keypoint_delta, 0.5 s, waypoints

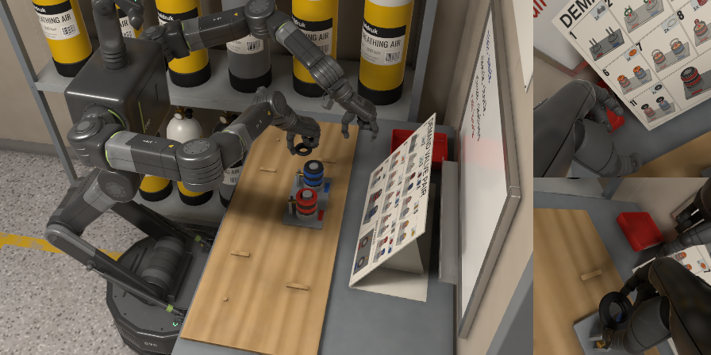R 52 1092 1216, 0 100 0, 93 0 38, 31, tips 15 14 125, 15 77 125, 6 44 71, -10 41 63, -21 39 57. L 210 1064 1225, -1 100 0, -97 -1 23, 36, tips 15 -12 124, 15 -82 125, 6 -44 74, -10 -40 66, -21 -39 59. Base. Camera 2049, -4 70 71, 100 5 0

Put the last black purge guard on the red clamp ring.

R500490387512499504486499493t500502500i500497500m500500500r500500500l500500500 L500500500496500502504500499t500500500i500500500m500500500r500500499l500500500 B500500500
